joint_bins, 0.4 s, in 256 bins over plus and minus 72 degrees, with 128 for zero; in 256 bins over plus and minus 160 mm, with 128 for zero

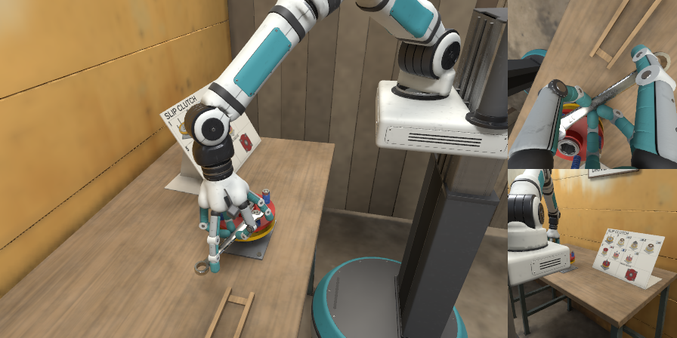R joints -49 51 79 10 54 62, 436 494 115, -15 5 -99, 93 -33 -16, 13, tips 0 -16 133, 90 -29 145, 9 11 133, -7 11 133, -89 -29 145. Torso joints 786. Base. Camera 216 975 591, 28 -81 -51, -95 -30 -4

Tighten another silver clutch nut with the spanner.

129 128 128 129 128 129 0 128 128 128 128 128 128 128 128 128 128 128 128 128 128 128 128 128 128 128
